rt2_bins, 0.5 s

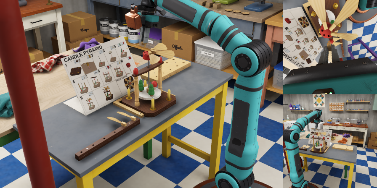R 581 23 351, 1 21 -98, -100 5 0, 11. Base. Camera -463 1129 904, 61 -63 -48, -73 -68 -3

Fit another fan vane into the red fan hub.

0 128 127 109 128 128 134 255 128 128 128
